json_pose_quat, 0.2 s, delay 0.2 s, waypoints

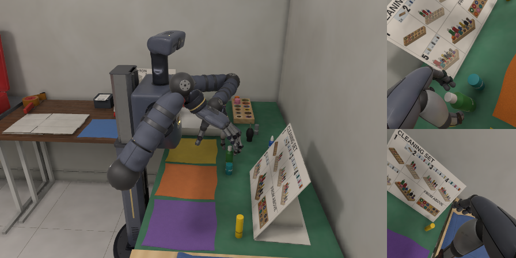R 299 -419 356, 0 0 -100, 100 0 0, 96, tips 15 -12 123, 21 106 124, 4 106 125, -13 107 122, -28 104 102. L 363 -9 92, -1 0 -100, -82 58 0, 51, tips 15 -14 124, 24 -80 126, 7 -81 125, -10 -41 66, -22 -39 60. Base. Camera 299 -1293 842, -7 89 -45, 100 8 -1
{"right": {"position": [0.299, -0.419, 0.356], "rotation": [0.001, -0.707, -0.707, 0.000], "gripper": 0.096, "thumb": [0.015, -0.012, 0.123], "index": [0.021, 0.106, 0.124], "middle": [0.004, 0.106, 0.125], "ring": [-0.013, 0.107, 0.122], "little": [-0.028, 0.104, 0.102]}, "left": {"position": [0.363, -0.009, 0.092], "rotation": [0.003, 0.460, -0.888, -0.001], "gripper": 0.051, "thumb": [0.015, -0.014, 0.124], "index": [0.024, -0.080, 0.126], "middle": [0.007, -0.081, 0.125], "ring": [-0.010, -0.041, 0.066], "little": [-0.022, -0.039, 0.060]}, "base": [0.000, 0.000, 0.000]}

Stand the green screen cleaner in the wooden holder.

{"left": {"position": [0.364, -0.008, 0.072], "rotation": [0.002, 0.461, -0.888, 0.000], "gripper": 0.052, "thumb": [0.015, -0.013, 0.125], "index": [0.023, -0.080, 0.126], "middle": [0.007, -0.080, 0.126], "ring": [-0.010, -0.040, 0.066], "little": [-0.021, -0.039, 0.060]}}
